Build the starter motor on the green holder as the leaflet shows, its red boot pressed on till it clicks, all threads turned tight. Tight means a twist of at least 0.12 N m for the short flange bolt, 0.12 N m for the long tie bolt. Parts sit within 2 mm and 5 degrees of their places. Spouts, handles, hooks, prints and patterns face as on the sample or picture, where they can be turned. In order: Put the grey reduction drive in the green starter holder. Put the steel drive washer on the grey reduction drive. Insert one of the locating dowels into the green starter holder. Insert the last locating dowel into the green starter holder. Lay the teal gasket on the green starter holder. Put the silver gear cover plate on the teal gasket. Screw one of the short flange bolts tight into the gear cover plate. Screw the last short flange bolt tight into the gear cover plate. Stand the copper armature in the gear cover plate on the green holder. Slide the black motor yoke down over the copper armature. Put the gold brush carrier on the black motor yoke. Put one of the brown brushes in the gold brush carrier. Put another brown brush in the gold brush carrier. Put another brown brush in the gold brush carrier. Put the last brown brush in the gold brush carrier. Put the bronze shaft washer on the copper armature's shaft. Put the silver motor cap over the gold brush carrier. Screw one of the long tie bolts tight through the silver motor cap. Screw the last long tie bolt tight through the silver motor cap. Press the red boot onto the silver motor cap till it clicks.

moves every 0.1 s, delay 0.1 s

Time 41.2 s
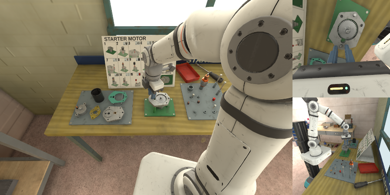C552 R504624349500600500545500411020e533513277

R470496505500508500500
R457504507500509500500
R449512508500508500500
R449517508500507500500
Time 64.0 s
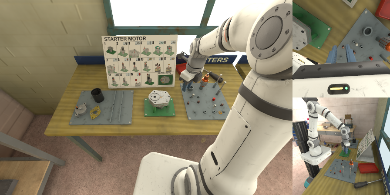C552 R555627362500600499572501569024e547516287

R529523509500482499500
R518522505500484500500
R510518503501487500500
R504512501501493499500
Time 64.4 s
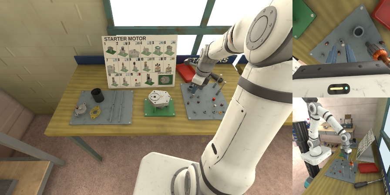C552 R565637365499600499553501585024e551519295

R501506500500498499500
hold
R499500500500500500500
hold
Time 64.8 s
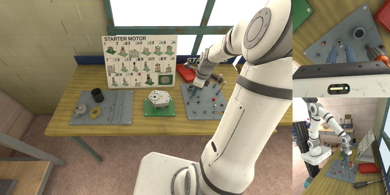C552 R566639365500600499550500587024e551520296

hold
R500504500500502500500
R500507500500503500500
R500509500
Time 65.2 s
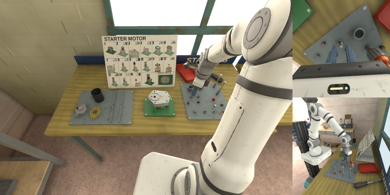C552 R566640365500600500551500586024e551520297

R500509500500501500500
hold
R500501500
R500499500500500500476
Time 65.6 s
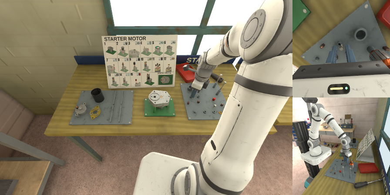C552 R566643365500600499552500585024e552521298

R500500500
hold
hold
hold
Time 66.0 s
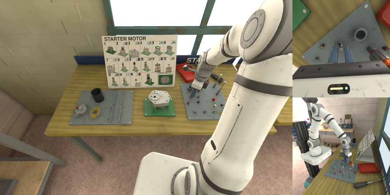C552 R566643365500600499552500585010e552521298

hold
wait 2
R500497500
R500494500
R500491499
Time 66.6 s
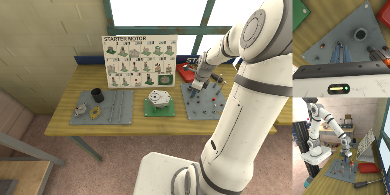C552 R566642365500600499552500585009e552521298

R500489499500499500500
R499489500500493500500
R498490500500486500500
R496490499500482500500
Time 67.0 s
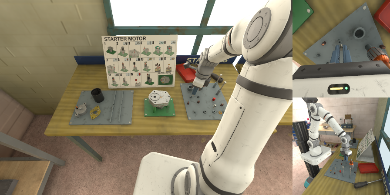C552 R565638365500600499546500589009e551519295

R493489498500481500500
R491489498500481500500
R490488497500481500500
R488488497500481500500
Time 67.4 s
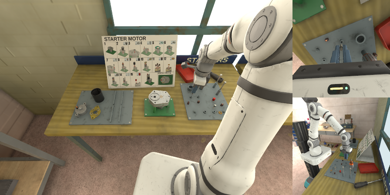C552 R562633365500600499519500598009e549517291

R486488496500481500500
R485488496500482501500
R484487496500482501500
R483487496500481500500
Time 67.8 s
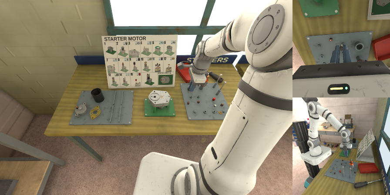C552 R556628363500600500492500600009e546515287

R482488496500481500500
R481488496500481500500
R481488496500481500500
R480489495500481500500
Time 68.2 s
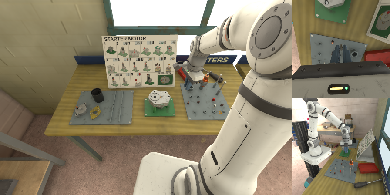C552 R548623362500600500463500593009e544514282

R480490495500481500500
R480490495500481500500
R481491496499482501500
R481492496499482501500
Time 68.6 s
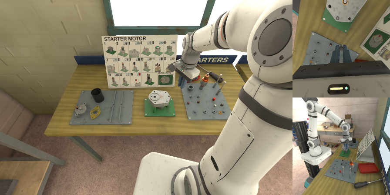C552 R540618359501600500439501579009e542513278

R482492496500481500500
R482493495500481500500
R483495496500481500500
R485497497500481500500
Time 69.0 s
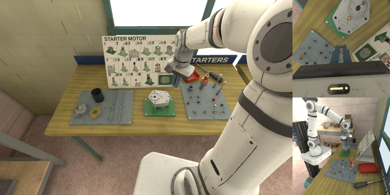C552 R532615358501600499419501559009e540512276

R486497497500482500500
R487498497500482501500
R489500497500481501500
R491502497500481500500
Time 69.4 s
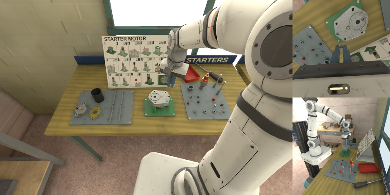C552 R526615356500600499406501534009e539512275

R492503498500481500500
R495505499500481500500
R497506500500483500500
R499505500500490500500
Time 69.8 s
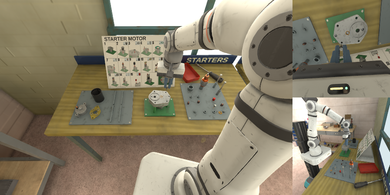C552 R523616356501600499400501506009e538512276

R500504500
hold
R500501500500500500500
hold
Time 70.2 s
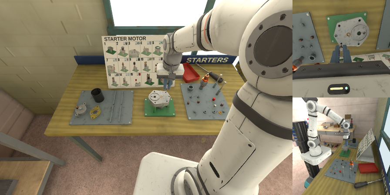C552 R523618356501600499400501500009e538512276

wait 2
R500503499
R500507499
R500508500
R500508500
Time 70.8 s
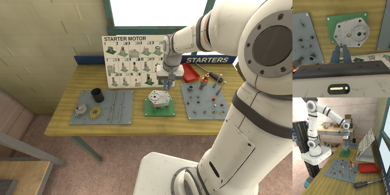C552 R523620355501600499400501500009e538513277

R500509500
R500510500
R500509500
R500507500
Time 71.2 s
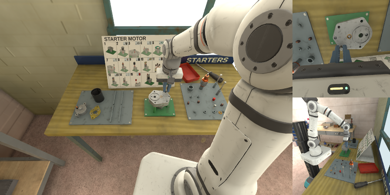C552 R523624355501600499400501500009e537513279

R500504500
hold
R500502500
hold
R500502500501504500500
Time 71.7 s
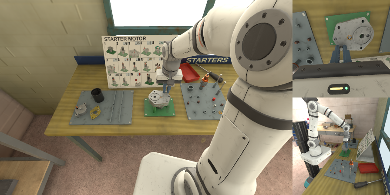C552 R523625356501600499400501500009e537513280

R500502500501523500500
R500502500500544500500
R500502500500554500500
R500502500500557500500
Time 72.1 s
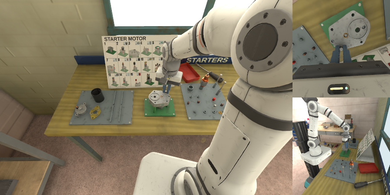C552 R523625356501600500414501551009e537513280

R501502500500557500500
R501502500500557500500
R501502499500557501500
R501502499500557501500
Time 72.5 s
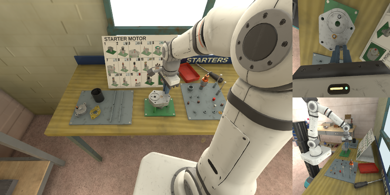C552 R523625356500600500480500598009e537513280

R501502499499557500500
R501502499499557500500
R501502498499557500500
R501501498499557500500
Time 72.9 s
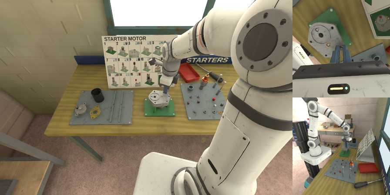C552 R523625356500600501559499580009e537513280

R501501498499557500500
R501501498499557500500
R500501498499558500500
R500501498499558501500
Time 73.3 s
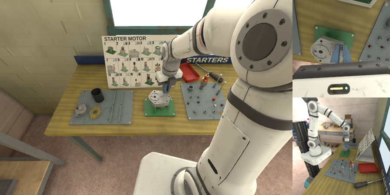C552 R523625356501600500600499509009e537513280

R500501498500557501500
R500501498500557500500
R500501498499557500500
R499501498499557501500
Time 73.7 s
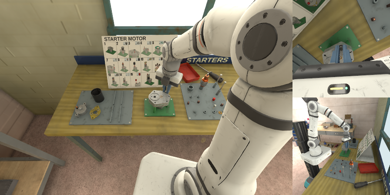C552 R523625356501600500573499432009e537513280

R499501498500557501500
R499501498500557500500
R499501498500557500500
R499501499500557501500
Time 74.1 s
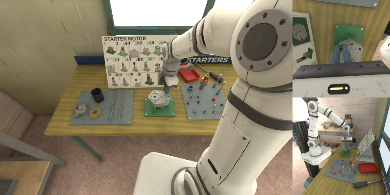C552 R523625356501600500499500400009e537513280

R499501499500557501500
R499501499500557501500
R499501499500557501500
R499501499500553500500
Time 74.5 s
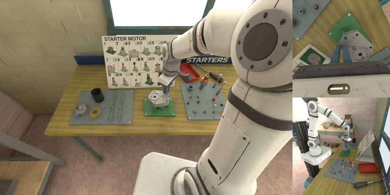C552 R523625356501600500425501434009e537513280

R499501500500534500500
hold
R499501500500503500500
hold
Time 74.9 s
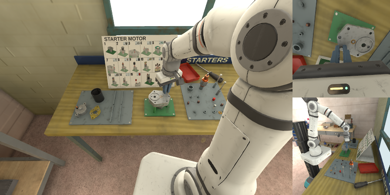C552 R523625356501600500409501459009e537513280

hold
R499501500500500501510
R499501500500500501507
hold
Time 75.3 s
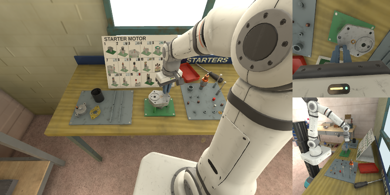C552 R523625356500600500409500459015e537513280

R500500500
R501499500500496500500
R500499500500478500500
R500500500500458500500
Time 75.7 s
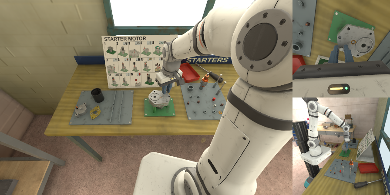C552 R523625356500600500415500447016e537513280

R500500500500448499500
R500500500500446499500
R500500500500446500500
R500500500499446500500
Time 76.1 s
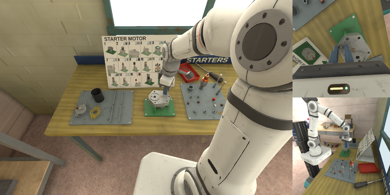C552 R523625356501600500477500403016e537513280

R500500500500445500500
R500500500500445500500
R500499499500446500500
R500499500500446500500
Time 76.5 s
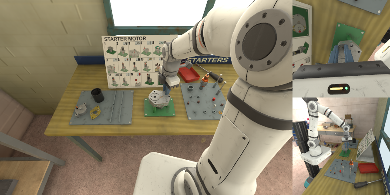C552 R523625356501600500555500416016e537513280

R500500500500446500500
R500500500500446500500
R500500500500446500500
R500500500500446499500
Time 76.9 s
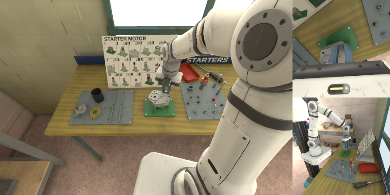C552 R523625356500600500598500481016e537513280

R500500500500446499500
R500500500500446500500
R500500500500446500500
R500500499500446500500
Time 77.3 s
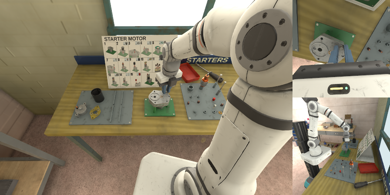C552 R523625356500600500582500558016e537513280

R500500499500445500500
R500500500500445500500
R500500500500446499500
R500500500500446499500
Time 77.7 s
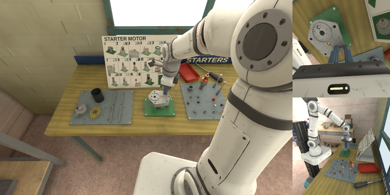C552 R523625355501600500515500599016e537513280

R500499500500446500500
R501499500500446500500
R500500500500446500500
R500500500500449500500
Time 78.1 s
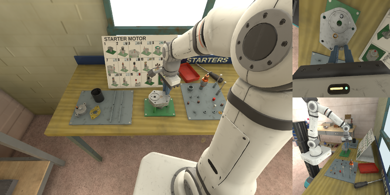C552 R523625355501600500439501579016e537513280

R500500500500468500500
hold
R500500500500498500500
R500500500500500500484
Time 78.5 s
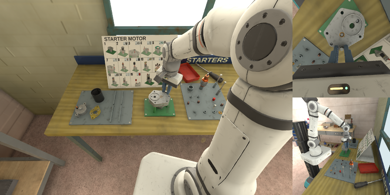C552 R523625356501600500419501558016e537513280

hold
hold
hold
hold
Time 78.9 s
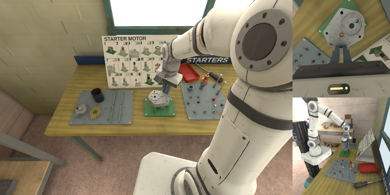C552 R523625356500600500419500559009e537513280

hold
R501500500500504500500
R501500500500523500500
R501500500500543500500
R501500499500553500500
